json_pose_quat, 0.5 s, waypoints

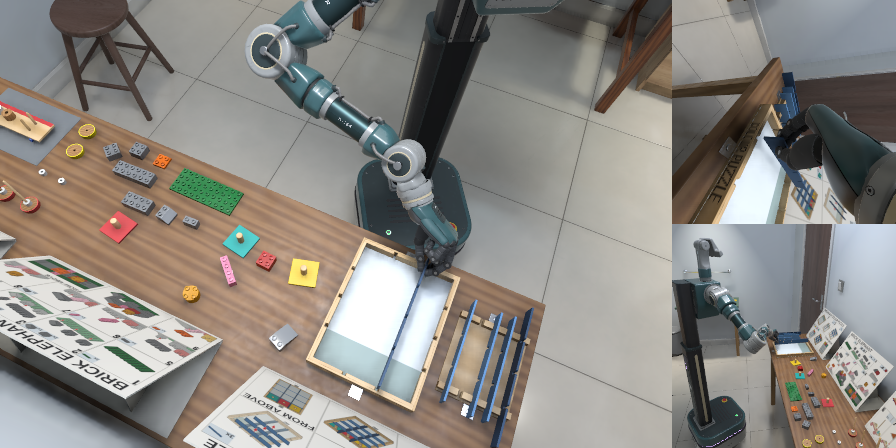R 490 -171 60, 58 -27 -77, 48 88 5, 0, tips 15 40 124, 23 54 125, 6 54 125, -11 42 56, -22 42 51. Base. Camera 816 -410 901, -46 7 -89, 9 100 3
{"arm": {"position": [0.490, -0.171, 0.060], "rotation": [0.337, 0.241, 0.908, -0.061], "gripper": 0.000, "thumb": [0.015, 0.040, 0.124], "index": [0.023, 0.054, 0.125], "middle": [0.006, 0.054, 0.125], "ring": [-0.011, 0.042, 0.056], "little": [-0.022, 0.042, 0.051]}, "base": [0.000, 0.000, 0.000]}

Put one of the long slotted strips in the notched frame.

{"arm": {"position": [0.491, -0.172, 0.049], "rotation": [0.345, 0.242, 0.905, -0.058], "thumb": [0.016, 0.061, 0.115], "index": [0.022, 0.042, 0.121], "middle": [0.005, 0.046, 0.120], "ring": [-0.010, 0.042, 0.057]}, "base": [0.000, -0.001, -0.001]}
